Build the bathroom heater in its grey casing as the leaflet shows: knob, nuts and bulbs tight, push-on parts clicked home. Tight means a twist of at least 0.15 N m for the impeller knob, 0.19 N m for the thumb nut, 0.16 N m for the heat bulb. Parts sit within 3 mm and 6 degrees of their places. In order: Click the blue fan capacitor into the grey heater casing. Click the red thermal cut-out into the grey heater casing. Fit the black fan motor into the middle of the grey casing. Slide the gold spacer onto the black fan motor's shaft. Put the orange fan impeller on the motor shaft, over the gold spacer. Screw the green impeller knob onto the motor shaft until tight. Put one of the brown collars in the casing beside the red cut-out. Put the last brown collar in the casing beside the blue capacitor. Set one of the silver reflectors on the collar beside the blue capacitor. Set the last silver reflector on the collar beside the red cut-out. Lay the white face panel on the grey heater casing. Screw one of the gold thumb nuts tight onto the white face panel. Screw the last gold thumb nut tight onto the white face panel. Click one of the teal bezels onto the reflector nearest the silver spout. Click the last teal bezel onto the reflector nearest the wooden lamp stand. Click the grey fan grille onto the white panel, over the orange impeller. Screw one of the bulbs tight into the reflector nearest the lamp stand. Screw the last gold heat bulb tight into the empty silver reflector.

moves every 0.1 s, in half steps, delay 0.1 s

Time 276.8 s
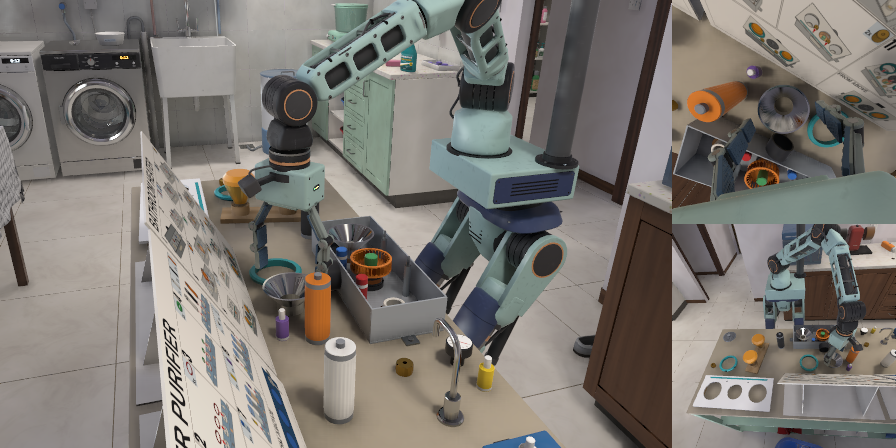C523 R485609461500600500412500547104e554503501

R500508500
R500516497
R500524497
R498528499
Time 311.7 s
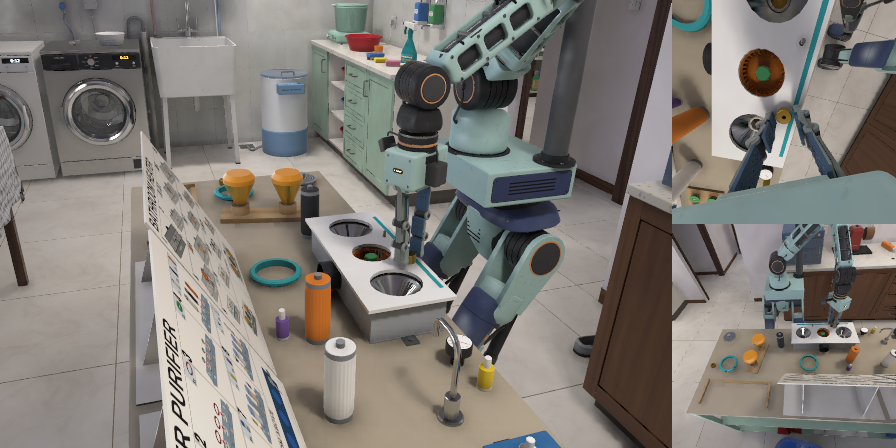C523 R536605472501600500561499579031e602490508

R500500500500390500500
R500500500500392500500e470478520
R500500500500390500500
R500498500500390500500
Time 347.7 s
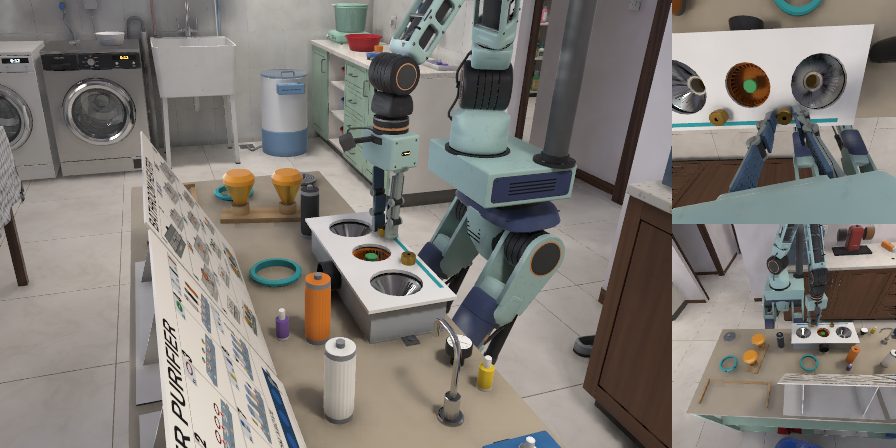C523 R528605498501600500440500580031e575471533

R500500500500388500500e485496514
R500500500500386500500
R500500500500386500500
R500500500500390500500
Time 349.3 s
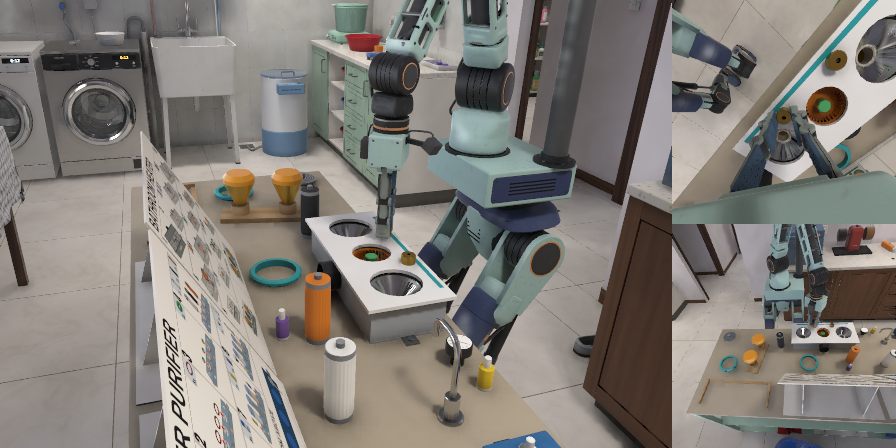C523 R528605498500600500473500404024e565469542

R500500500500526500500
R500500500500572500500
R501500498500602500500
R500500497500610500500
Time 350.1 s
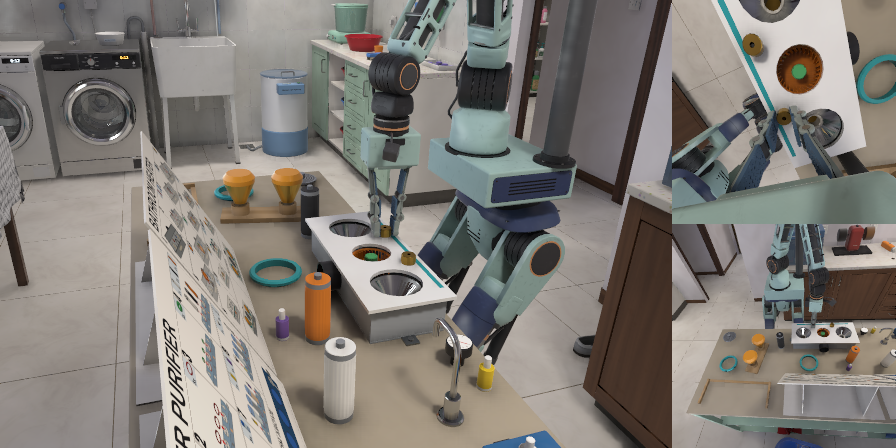C523 R528605498500600500400500502022e571469537

R499498502500612500500
R500498500500614500500e522504481
R500498500500612500500
R500498500500610500500
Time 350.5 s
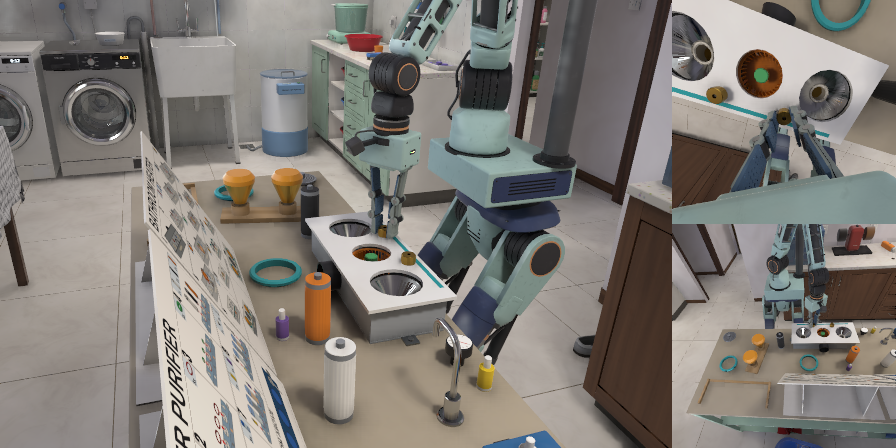C523 R528605498500600500428500569022e574470535

R500498500498614499500
R500498500498612499500e527508478
R500498500500612500500
R501498498500610500500
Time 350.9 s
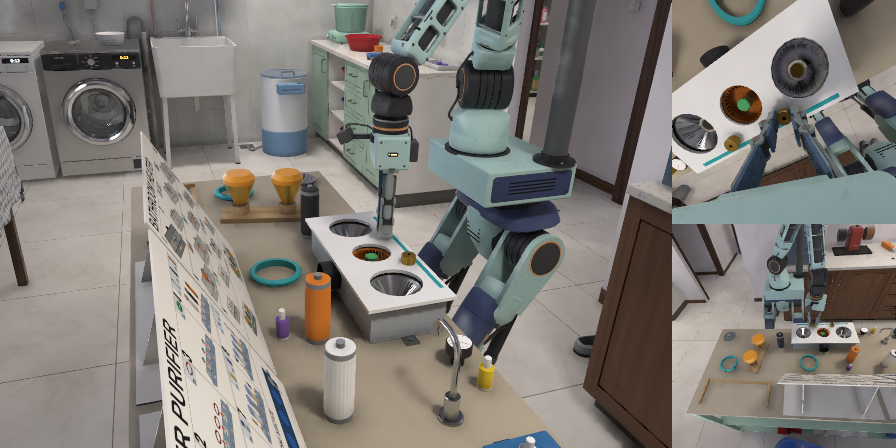C523 R528605498501600500505500600022e579472530

R501498498500614500500
R501498498500614500500
R501498498500610500500e534518471
R501498498500610500500
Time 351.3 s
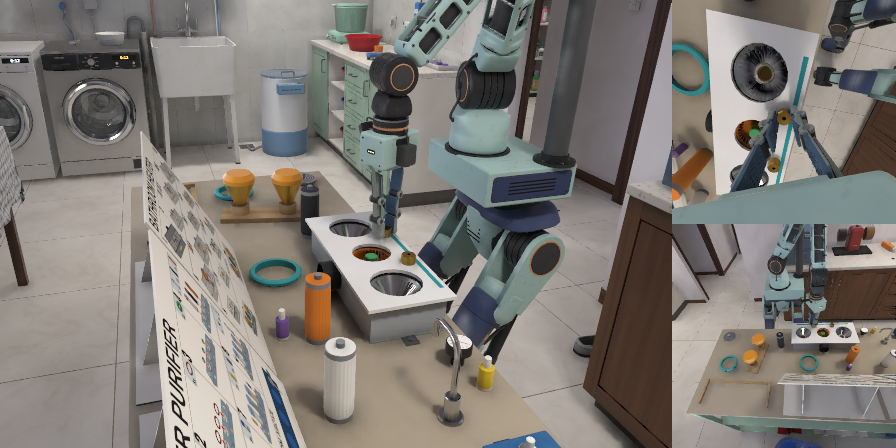C523 R528605498501600500579499561022e584474525

R501498498500612500500
R501498498500612500500e539528464
R500498497500586500500
R500498497500540500500
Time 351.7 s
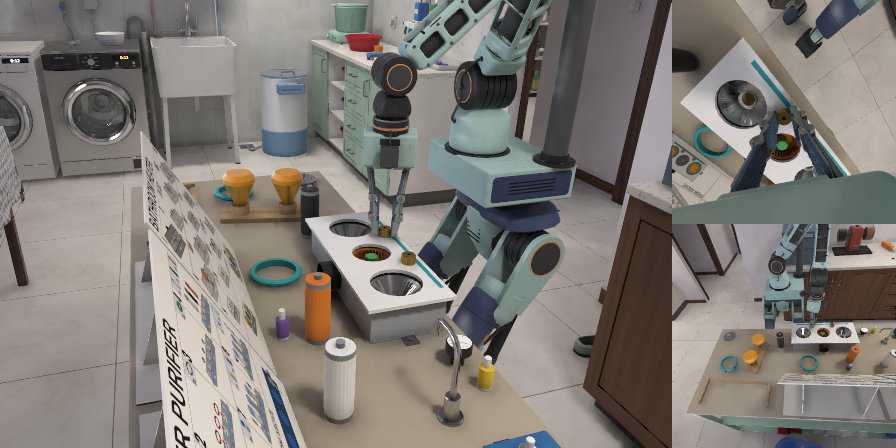C523 R528605498501600500599499483022e592480517

R500498497499510502500
hold
hold
R500498497500498500510
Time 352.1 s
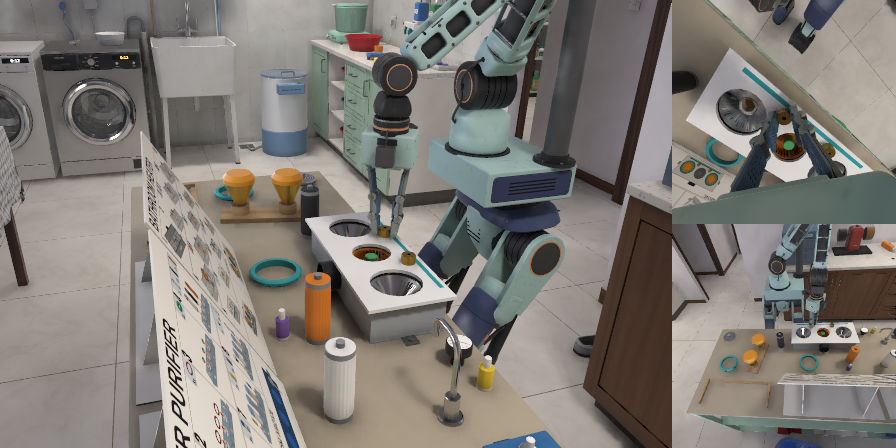C523 R528605498501600500596500472022e594481516

R500498497500498500509
hold
hold
R500500503500474500500
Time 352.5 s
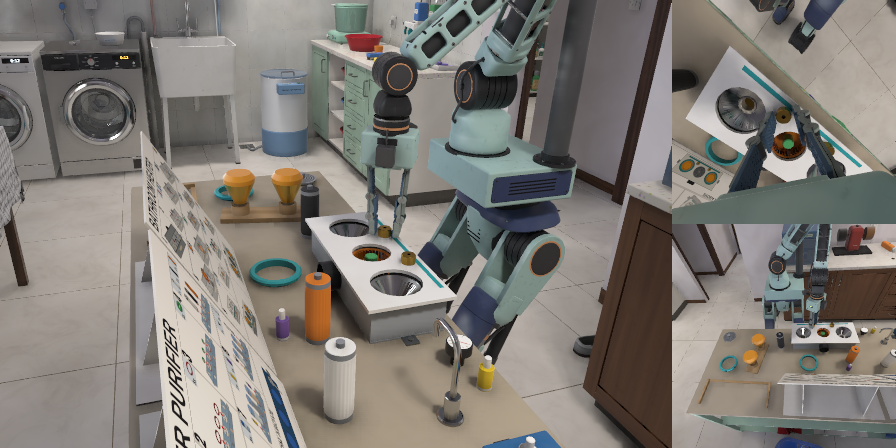C523 R528605498501600500596500473031e594481516

R500500500500430500500
R499500502500400500500
R500500500500390500500
R500500500500390500500e470480530
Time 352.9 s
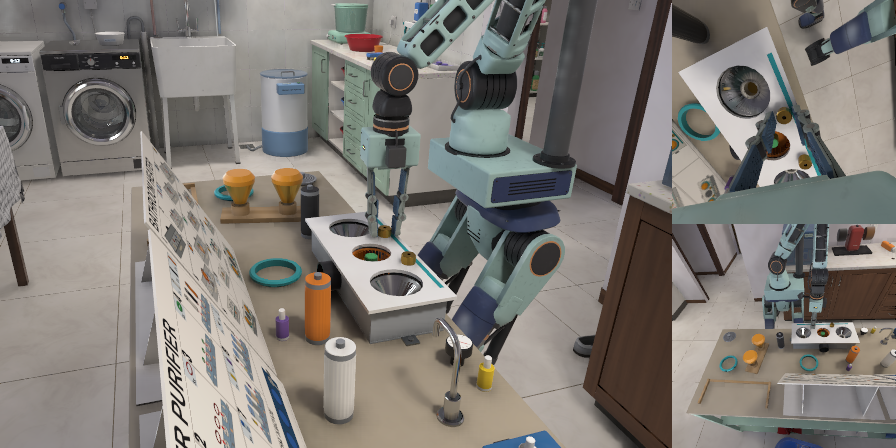C523 R528605498501600500596499529031e590477520

R500500500500390500500
R500500500500390500500
R500498500500390500500
R500498500500392500500
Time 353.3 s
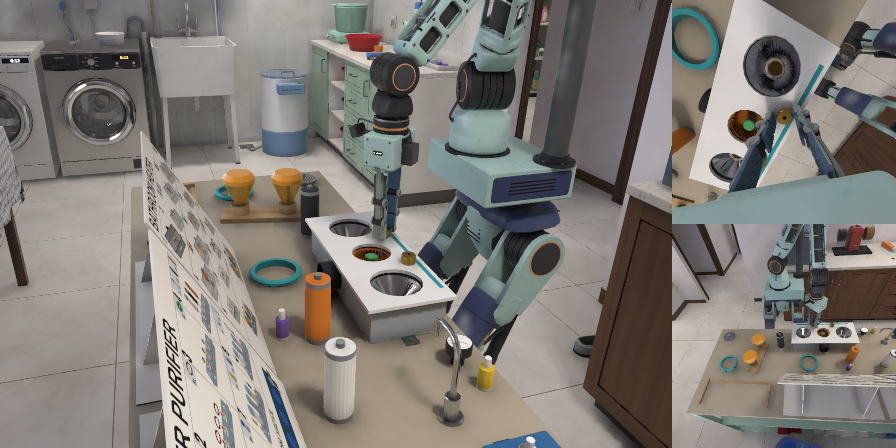C523 R528605498500600500542500591031e583473527

R500500500500390500500e477490520
R499500502500390500500
R500500500500390500500
R500500500500390500500
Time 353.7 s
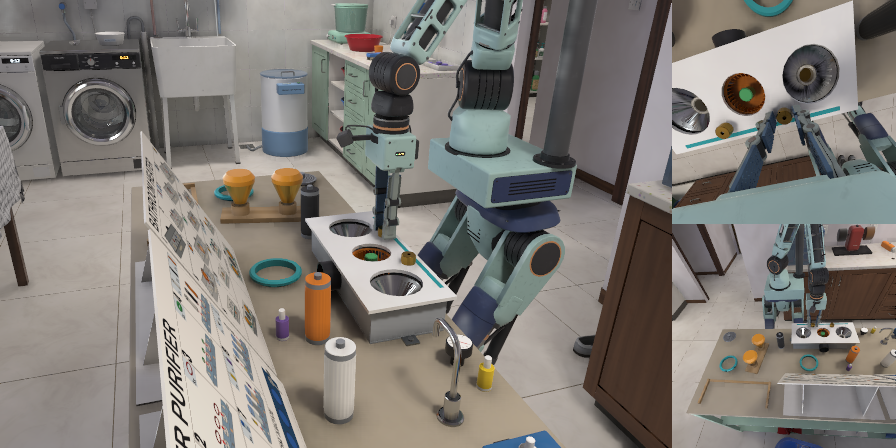C523 R528605498500600500461500592031e577471532

R500500500500390500500
R500500500502390501500
R500500500502388501500e487498510
R500500500500390500500
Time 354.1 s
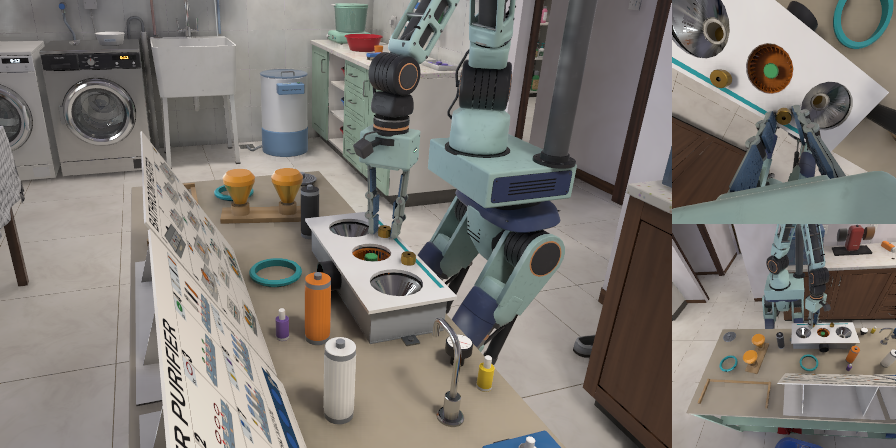C523 R528605498500600500405500531031e572470536

R500500500500390500500
R499500502500388500500
R500500500500388500500
R500500500500392500500
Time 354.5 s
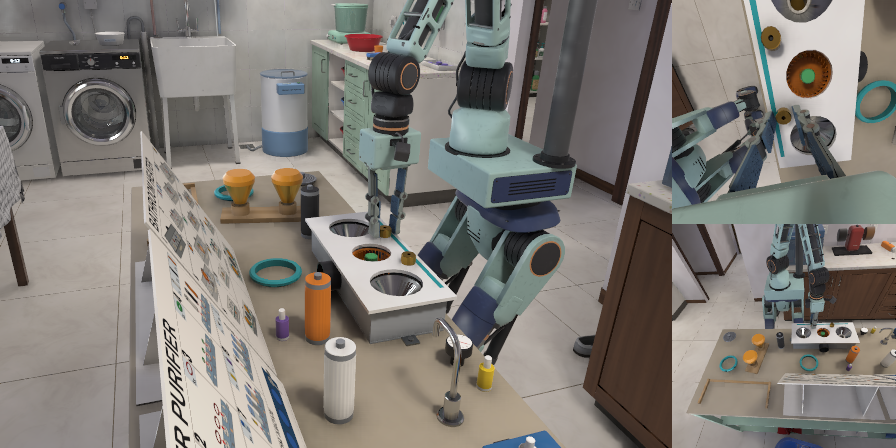C523 R528605498500600500419500441031e567469540

R500500500500390500500e490498507
R500500500500390500500
R500500500500388500500
R500500500500390500500
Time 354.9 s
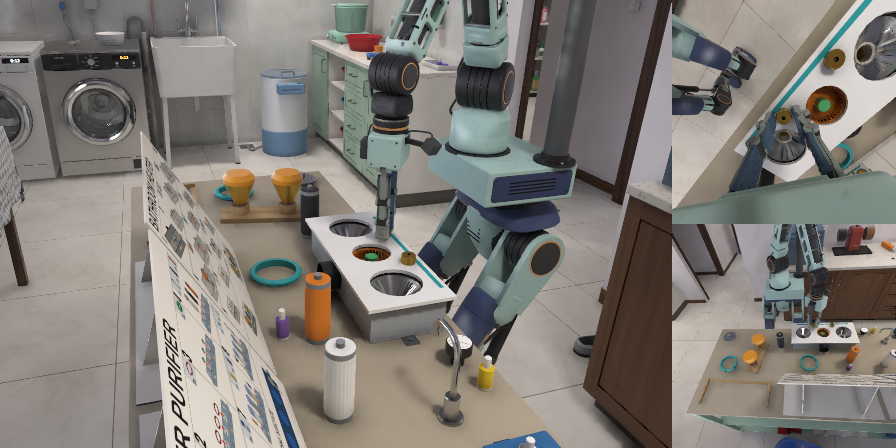C523 R528605498501600500481500402031e565469542

R500500500500392500500
R500500500500414500500
R500500500500460500500
R500500500500490500480
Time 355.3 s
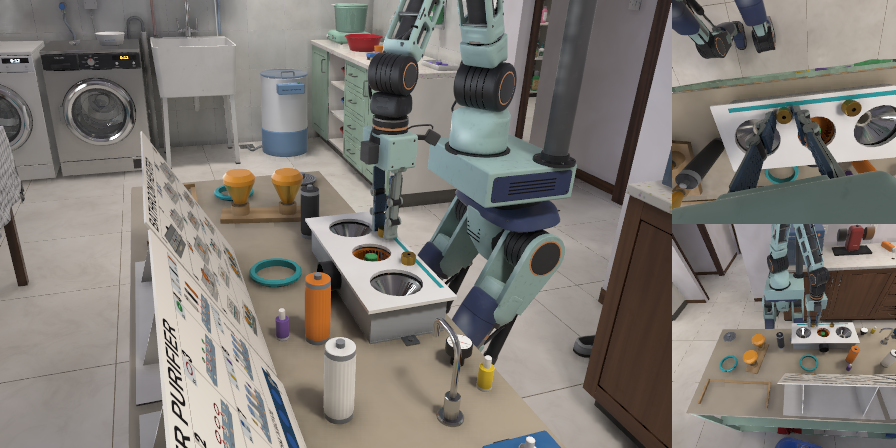C523 R528605498501600500548500412031e562469544

hold
hold
hold
hold
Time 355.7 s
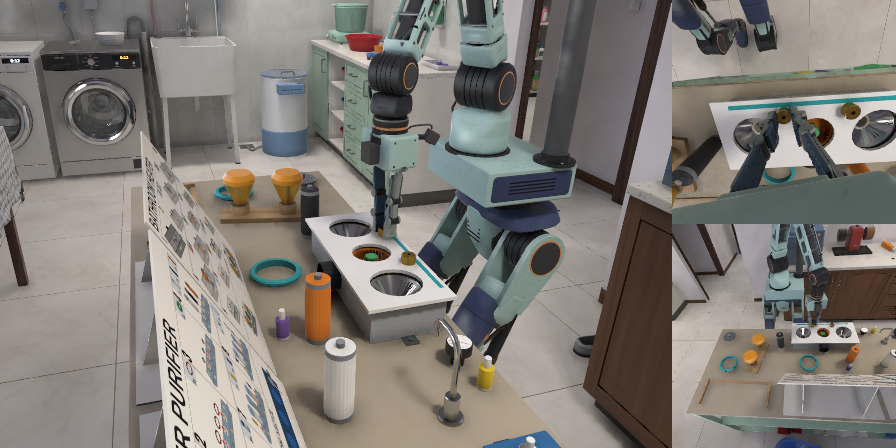C523 R528605498501600500549500413023e562469544

hold
R500500500500524500500
R500500500500570500500
R500500500500602500500
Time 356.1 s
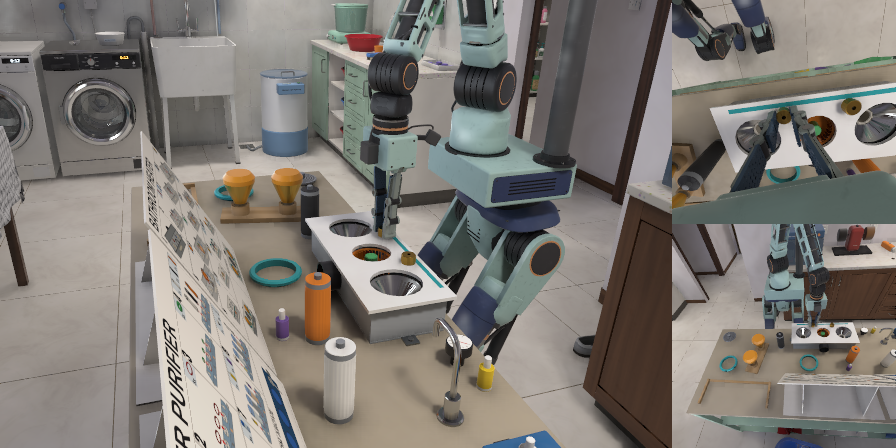C523 R528605498501600500536500407022e562469544

R500500500500610500500e521500486
R500500500500610500500
R500500500500610500500
R501500498500610500500
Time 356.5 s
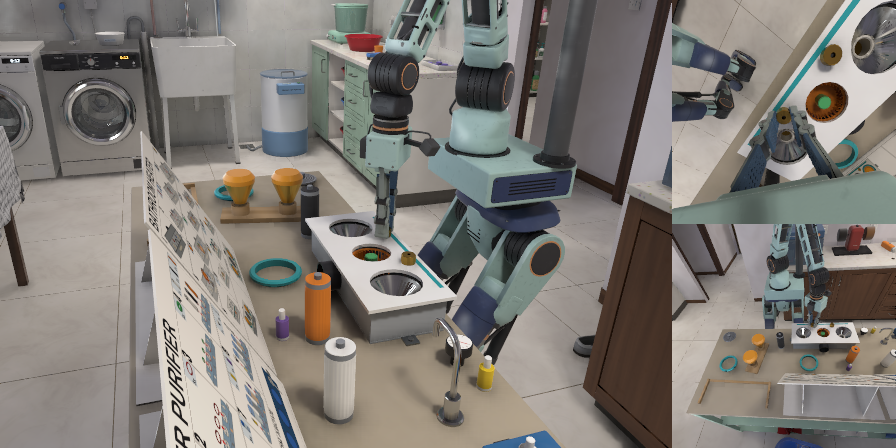C523 R528605498501600500445501416022e566469541

R501498498500610500500
R500498497500612500500
R500498497500610500500e520502483
R500498497500610500500
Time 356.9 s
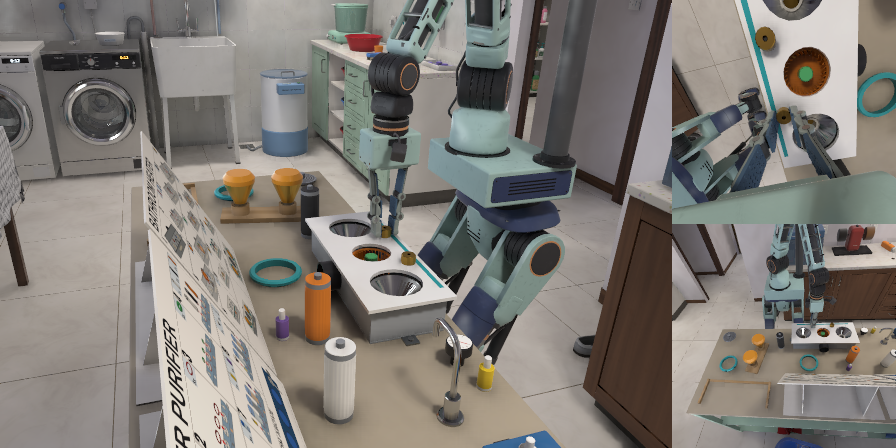C523 R528605498501600501403501475022e568469539

R500498497500610500500
R498498499500612500500
R498498499499610502500
R498498499499610502500e523506482
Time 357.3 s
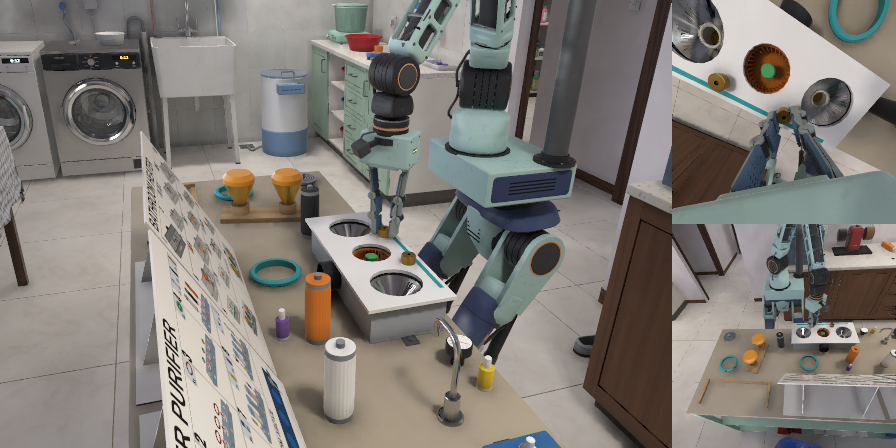C523 R528605498501600501424500565022e573470535

R498498499500610500500
R498498499500610500500
R498498499499608502500
R498498499499610502500e530510477
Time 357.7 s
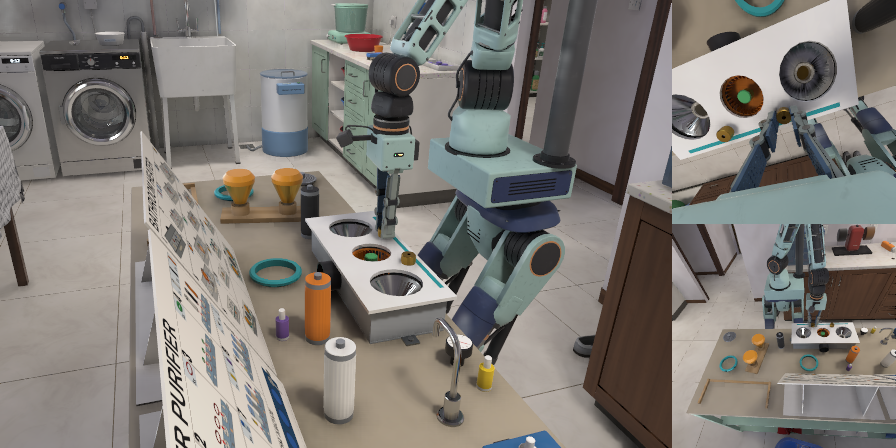C523 R528605498501600501496500600022e578471531

R498498499500612500500
R498498499500612500500
R498498499499612502500
R500498500499608502500e534518471
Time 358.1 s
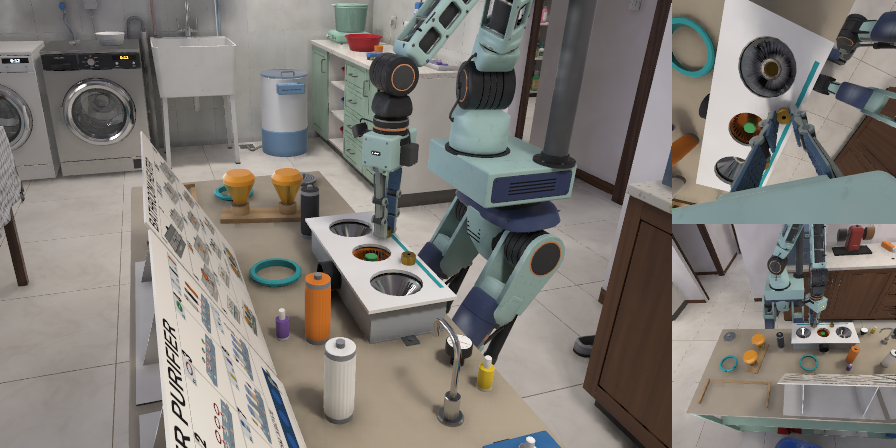C523 R528605498501600500566499575022e583474526

R500498500500610500500
R500498500500610500500
R500498500500610500500
R500496500502586501500
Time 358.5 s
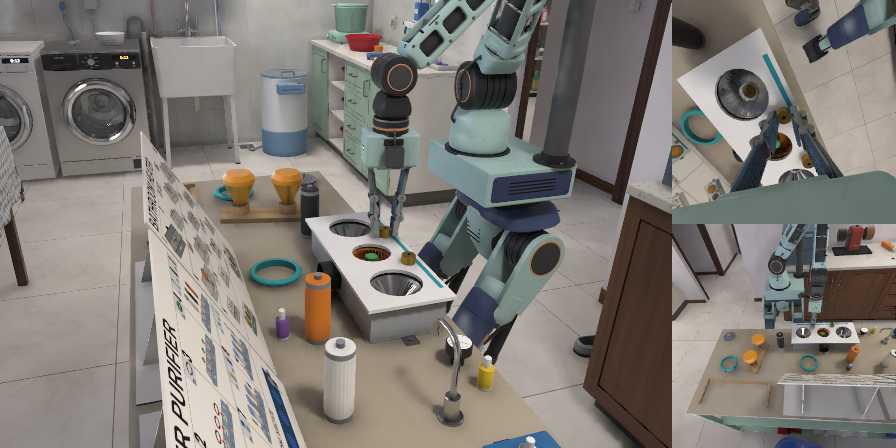C523 R528605498501600500600499502022e590478520

R500496500502542501500
hold
R500496500500500500500
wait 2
R500496500500500500510
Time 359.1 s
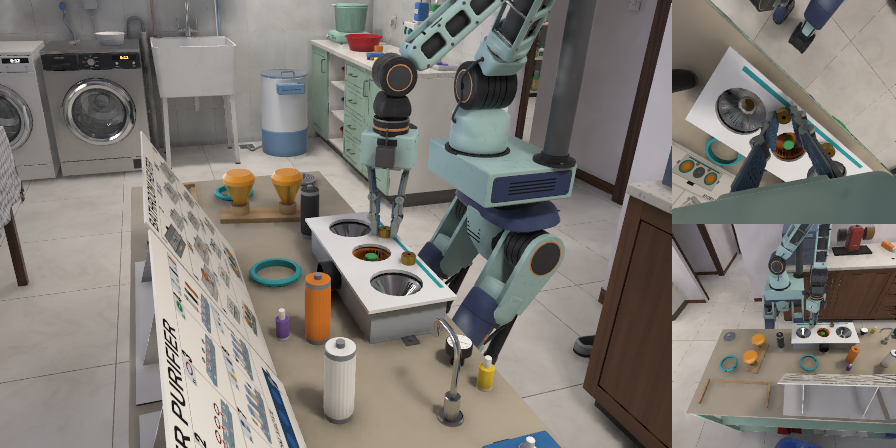C523 R528605498501600500596499473022e594481516

R500496500500500500509
hold
hold
R502502501500474500500
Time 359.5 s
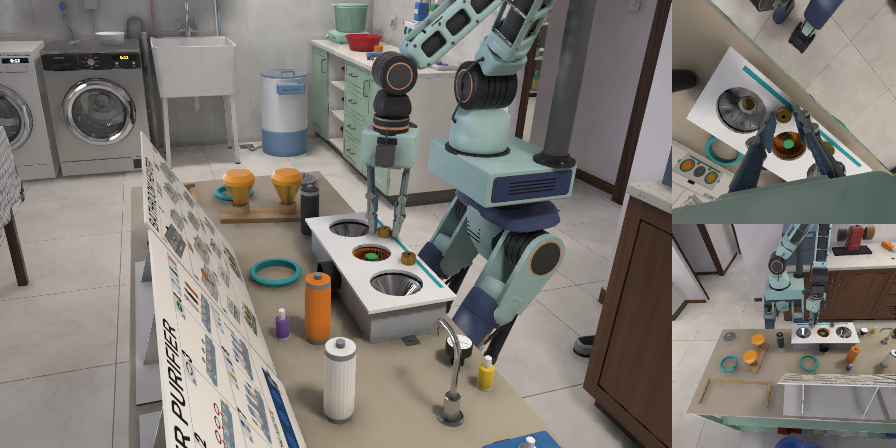C523 R528604498501600500596499473031e594481516

R502502501500428500500
R499500502500398500500e471478528
R499500502500390500500
R501500498500388500500
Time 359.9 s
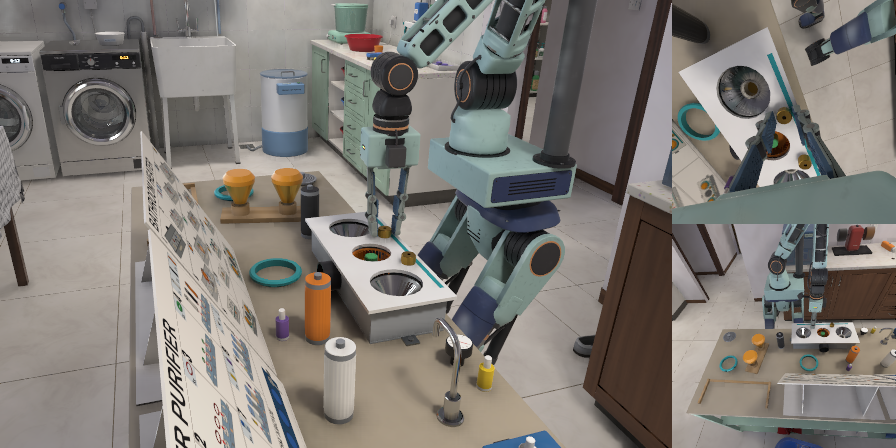C523 R528605498501600500596499529031e590477520

R500500500500388500500
R500500500500388500500
R500500500500390500500
R500498500500388500500e476490522
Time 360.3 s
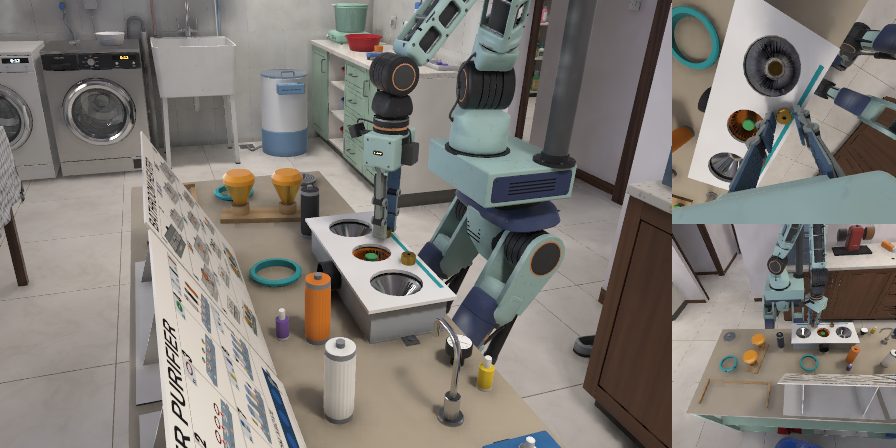C523 R528605498501600500541499591031e582473527

R498498499500388500500
R500500500500390500500
R500500500500388500500
R500500500500390500500
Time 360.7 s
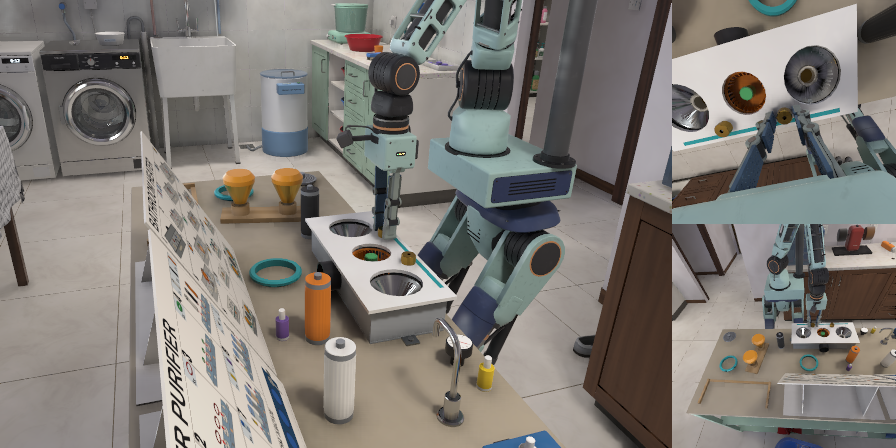C523 R528605498501600500457500590031e577471532

R500500500500390500500
R500500500500388500500e485496514
R500500500500386500500
R500500500500388500500
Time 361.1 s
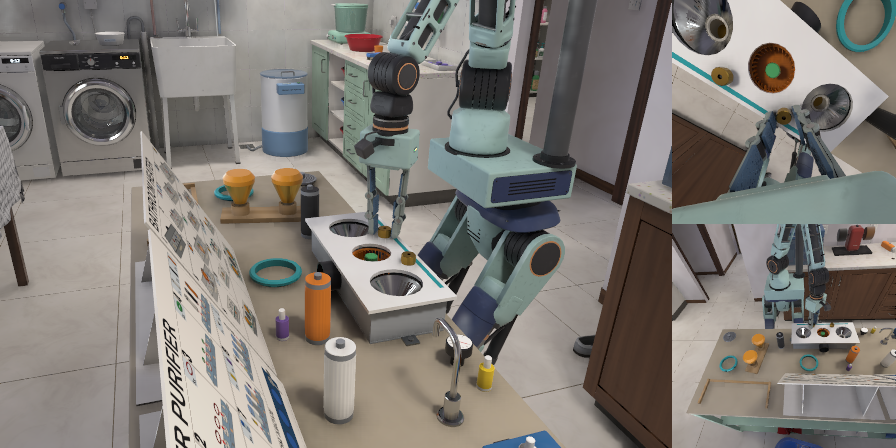C523 R528605498501600500404501527031e572470536

R499500502500388500500
R500500500500388500500
R500500500500388500500
R500500500499388502500e490498510
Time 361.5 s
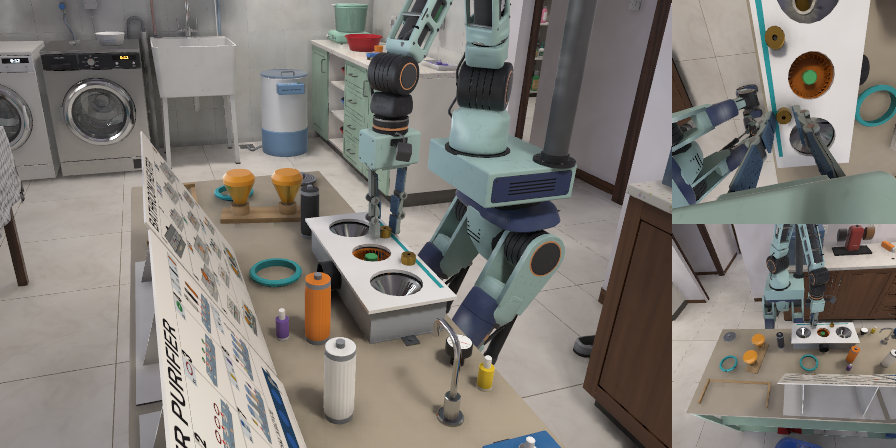C523 R528605498501600500416501445031e568469540

R500500500499388502500
R500500500500412500500
R500500500500458500500
R500500500500492500480
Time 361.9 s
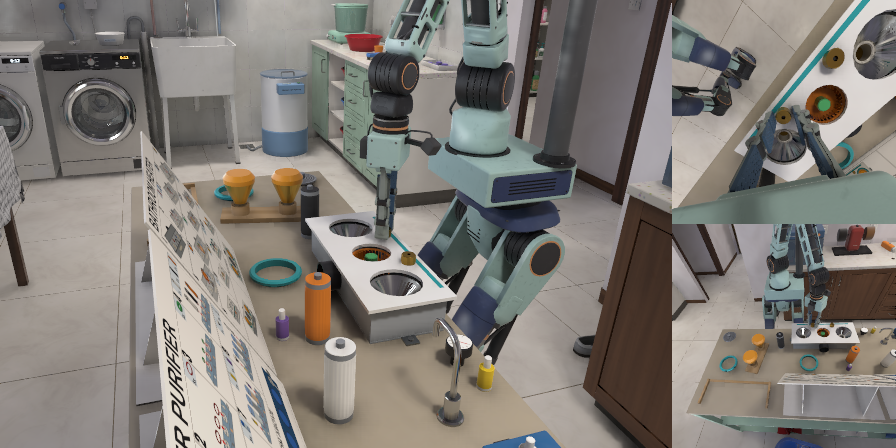C523 R527605498501600500472500404031e565469542

hold
hold
hold
hold
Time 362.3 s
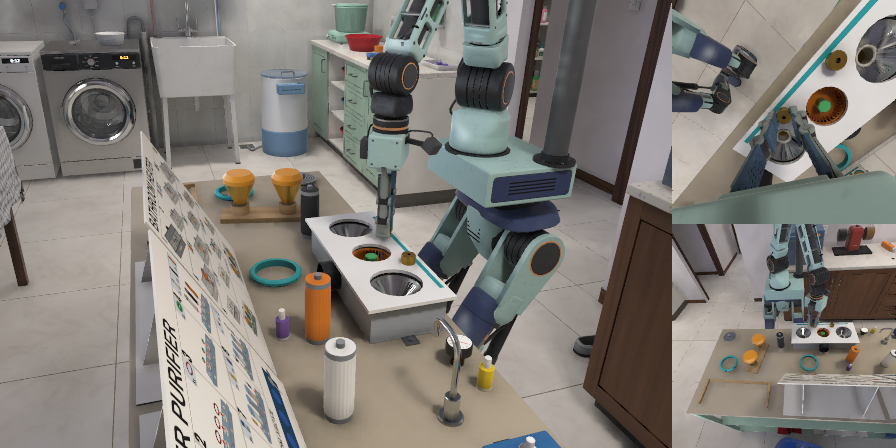C523 R528605498501600500473500404023e565469542

hold
R500500500500526500500
R500500500500570500500
R500500500500602500500
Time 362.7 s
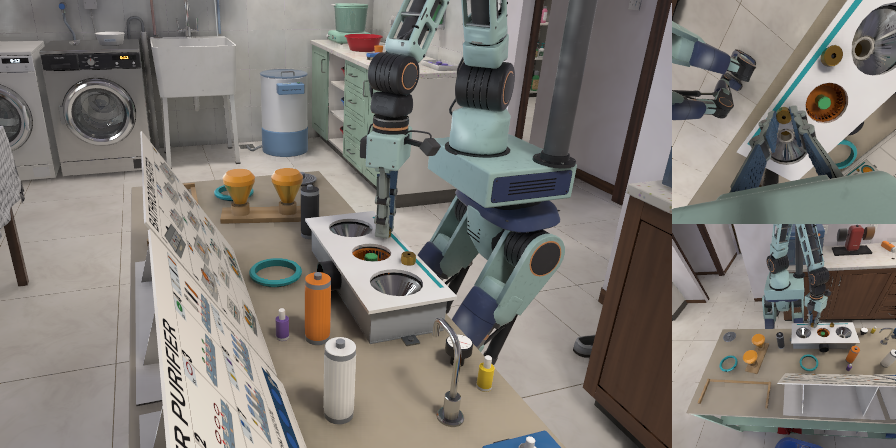C523 R528605498501600500450500413022e566469541

R500500497500610500500
R500500497500612500500e519502484
R500500497500614500500
R500500497500612500500
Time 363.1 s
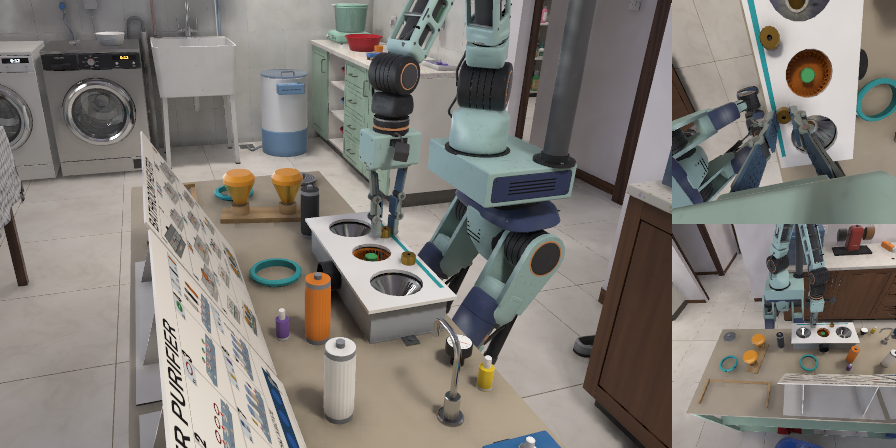C523 R528605498500600500405501470022e569469539

R498500499500612500500
R498500499498612499500e520504483
R498498499498612499500
R498498499500612500500
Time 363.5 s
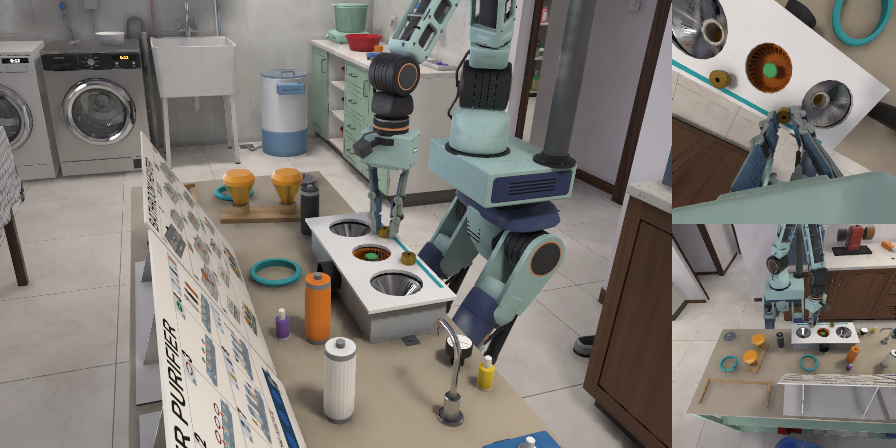C523 R528605498501600500415501553022e572470536

R498498499500610500500
R498498499500612500500
R498498499500612500500e527508478
R498498499500612500500
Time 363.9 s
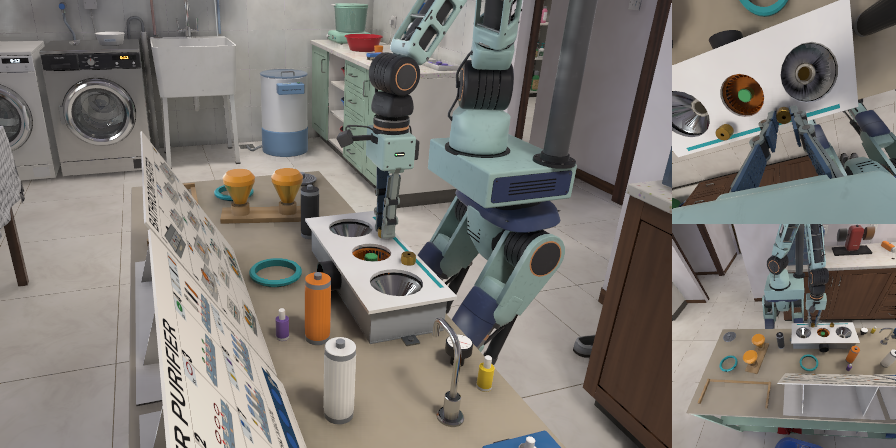C523 R528605498501600500484500599022e577471532

R498498499500614500500
R498498499500614500500
R498498499500612500500e534516471
R498498499500612500500
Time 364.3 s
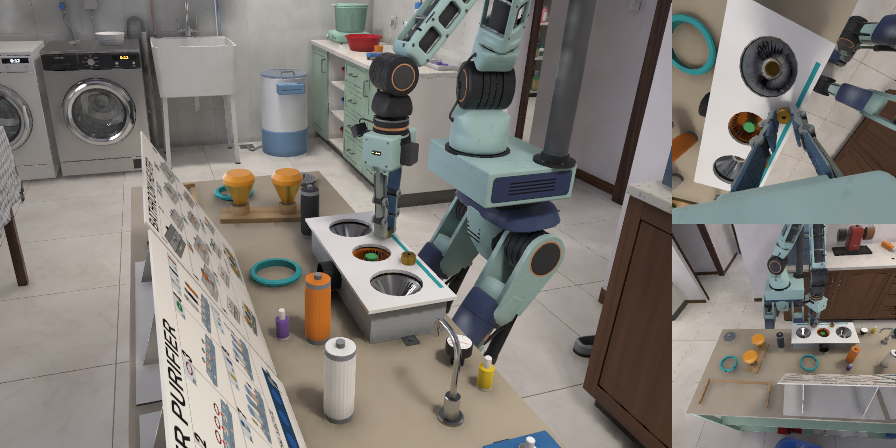C523 R528605498501600500564499577022e582473527

R498498499502612501500
R498498499502612501500
R500498500500612500500
R500498500500586500500e532524471
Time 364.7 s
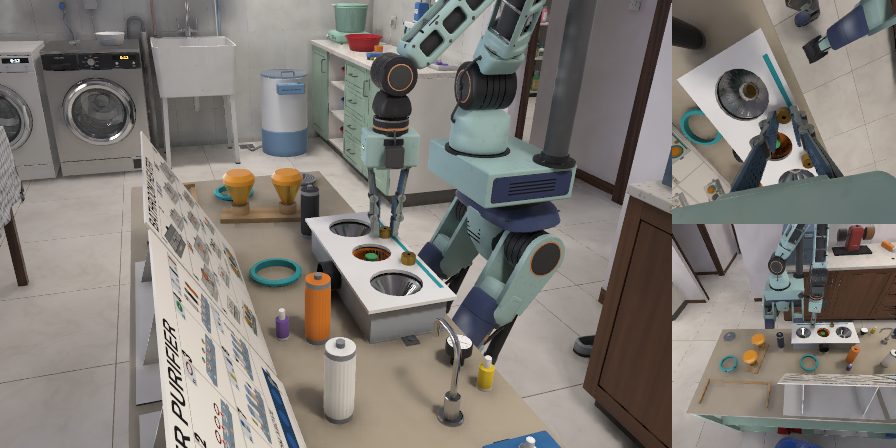C523 R528605498501600500600499502022e590478520

R500498500502542501500
hold
hold
hold
hold
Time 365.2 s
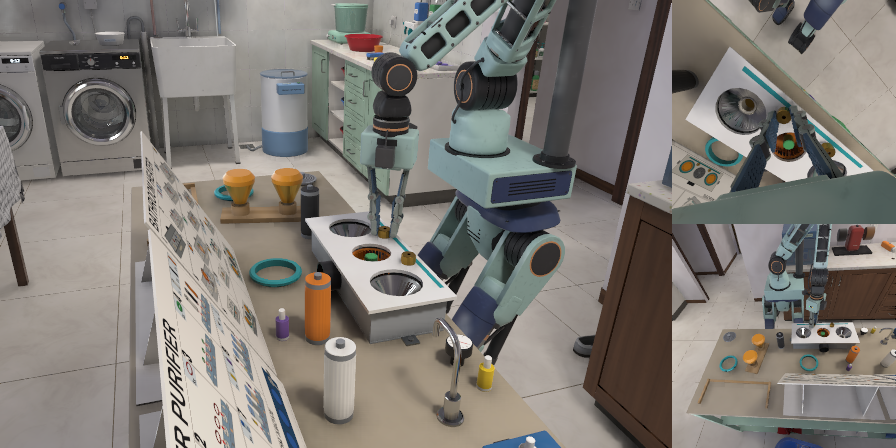C523 R528605498501600500596499473022e594481516

R500496500
hold
hold
R500496500500500500510
R500496500500500500509
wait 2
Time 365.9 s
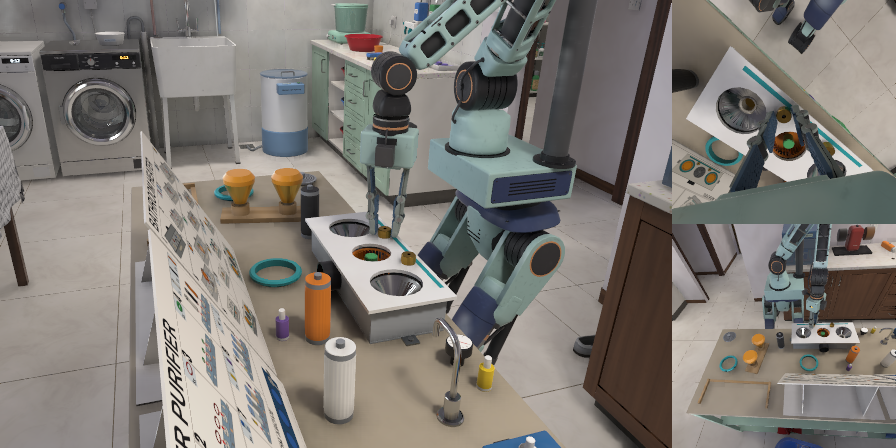C523 R527604498501600500596499473032e594481516

R500500500500474500500
R500500500500430500500
R500500500500400500500
R500500500500390500500
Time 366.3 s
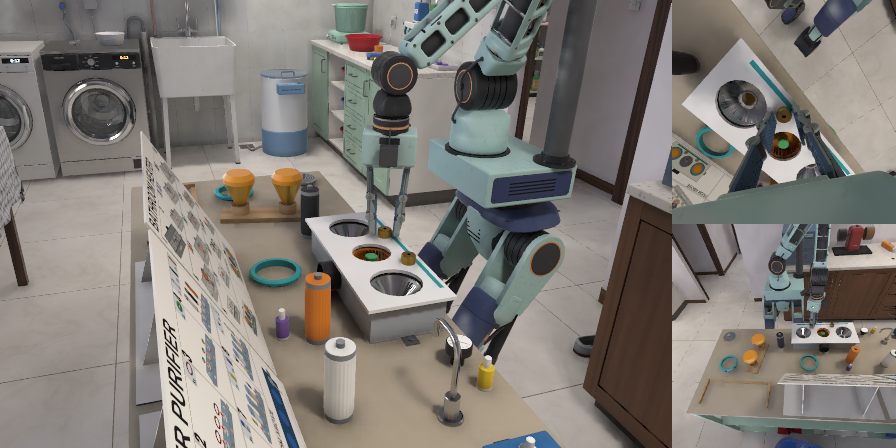C523 R528604498501600500600499497031e592479519

R500500500500388500500
R500500500500390500500e471482528
R500498500500390500500
R500500500500388500500
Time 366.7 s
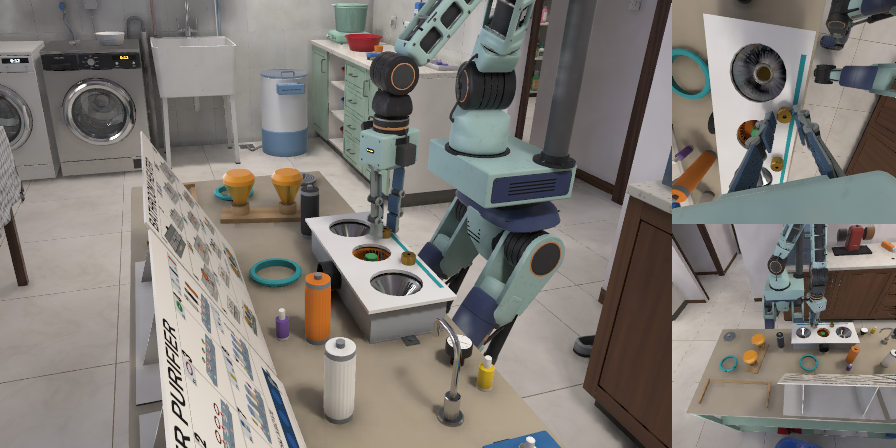C523 R528605498501600500569499573031e584474526

R500500500500390500500
R500500500500390500500e477490520
R500500500500390500500
R500500500500390500500
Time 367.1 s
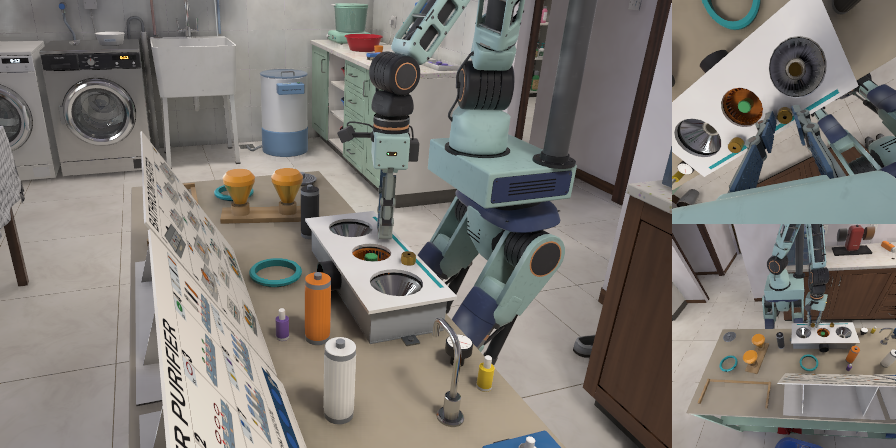C523 R528604498500600500491500600031e578471531

R499500502500390500500
R500500500500390500500
R502500501500390500500e485496514
R500498500500390500500
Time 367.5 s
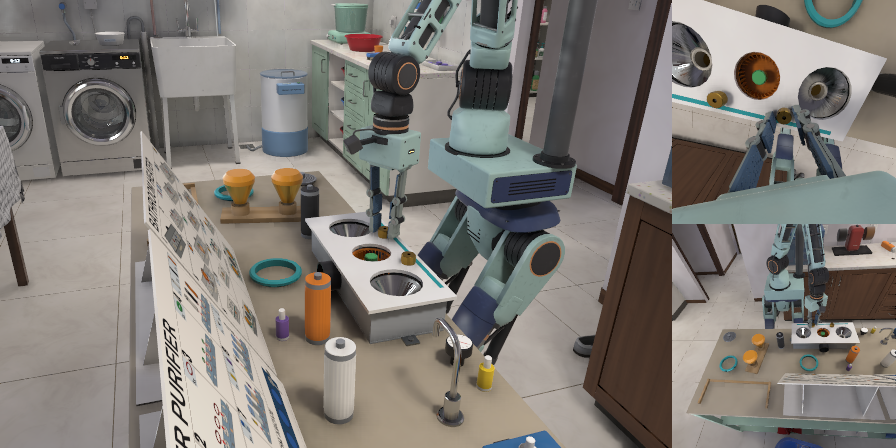C523 R528605498500600500419500559031e573470536

R500500500502390501500
R500500500502390501500
R500500500500390500500
R500500500500390500500
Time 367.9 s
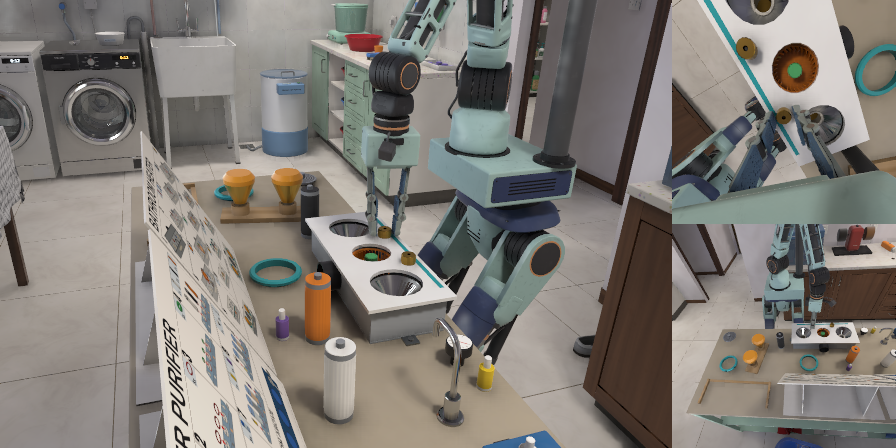C523 R528604498500600500402500479031e570469539

R500500500500390500500
R500500500500388500500e488500509
R500500500500388500500
R500500500500392500500
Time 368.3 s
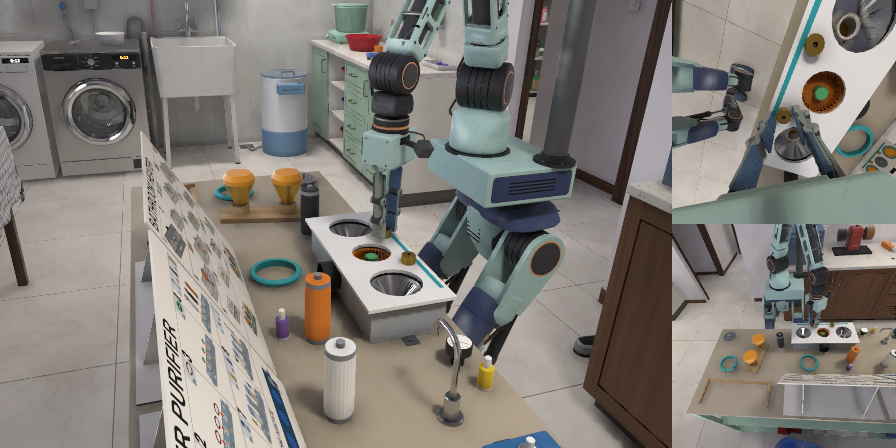C523 R528604498501600500452500413031e566469541

R500500500500390500500
R500500500500390500500
R500500500500414500500
R500500500500460500500
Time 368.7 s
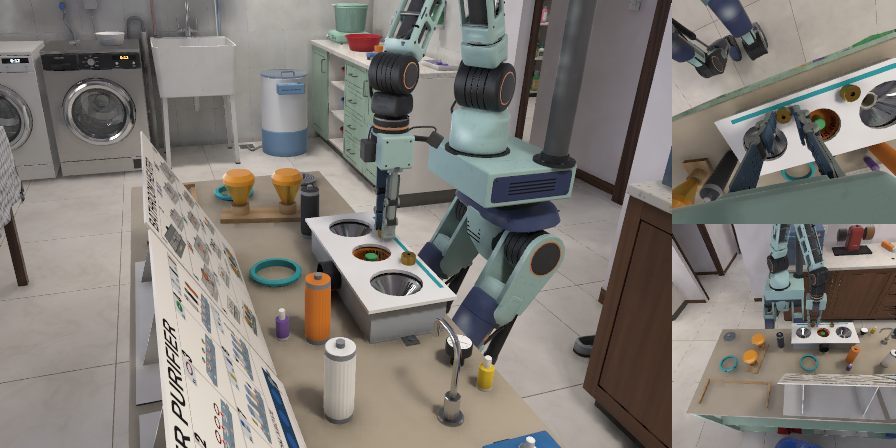C523 R528604498501600500533500406031e563469544

R500500500500490500480
hold
hold
hold
